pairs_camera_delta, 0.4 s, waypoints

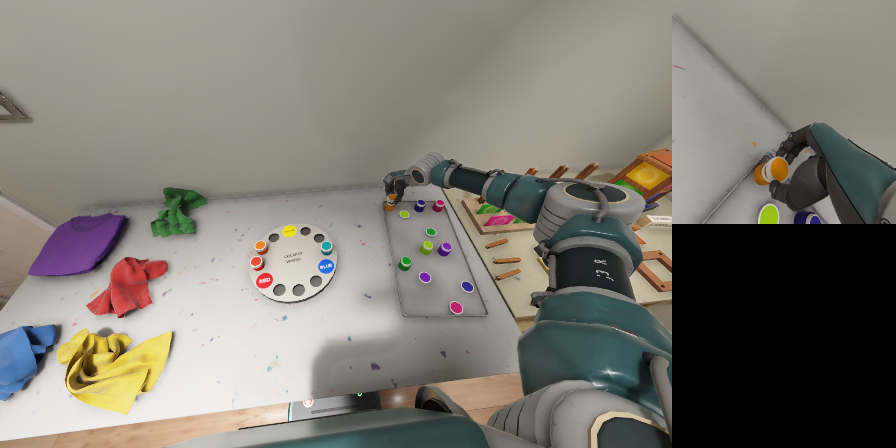R 208 -100 813, 2 63 78, -27 -75 61, 29, tips 15 24 124, 24 69 126, 6 67 125, -10 43 56, -22 42 51. Base. Camera 653, 0 -61 -79

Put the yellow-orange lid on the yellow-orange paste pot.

position x=+0 y=+13 z=+16 rotation rx=-0.1 ry=+0.2 rz=-0.2 grip=-15 thumb thumb_x=+2 thumb_y=+13 thumb_z=-3 index index_x=-1 index_y=-8 index_z=-2 middle middle_x=+0 middle_y=-5 middle_z=-1 ring ring_x=+0 ring_y=+0 ring_z=+0 little little_x=+1 little_y=-1 little_z=+0
